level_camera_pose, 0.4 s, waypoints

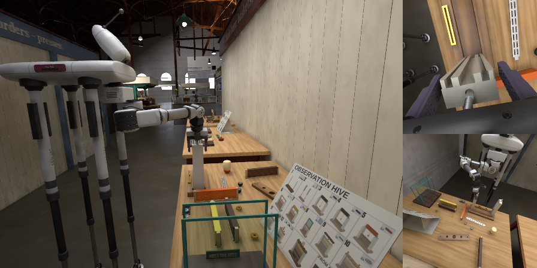R -31 300 1110, -1 97 25, 100 0 5, 80. Base. Camera 560, -1 19 98, 100 3 0
R492575528499597525600500505080 B500500500

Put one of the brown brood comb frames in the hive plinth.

R493562526499597525600500505080
